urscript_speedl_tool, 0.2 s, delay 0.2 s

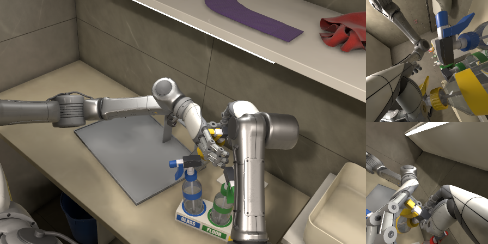R 189 652 783, -12 93 36, -22 -38 90, 16, tips 15 32 134, 24 64 135, 7 64 134, -11 47 60. L 198 676 759, 96 22 -15, 13 10 99, 104, tips 6 39 115, 25 -142 112, 7 -143 112, -11 -143 108. Base. Camera 976, 6 63 78, 99 -10 0

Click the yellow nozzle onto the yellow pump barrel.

speedl(in_tool([0.016, 0.000, -0.006, 0.00, 0.01, -0.02]), a=5) # right
rq_move(251) # right
set_thumb([0.000, 0.000, 0.000]) # right
set_index([0.000, 0.000, 0.000]) # right
set_middle([0.001, 0.008, 0.008]) # right
set_ring([0.000, 0.000, 0.000]) # right
speedl(in_tool([0.002, 0.010, 0.017, 0.00, 0.00, 0.00]), a=5) # left
rq_move(0) # left
set_thumb([0.000, 0.000, 0.000]) # left
set_index([0.000, 0.000, 0.000]) # left
set_middle([0.000, 0.000, 0.000]) # left
set_ring([0.000, 0.000, 0.000]) # left
set_base([0.000, 0.000, 0.00])
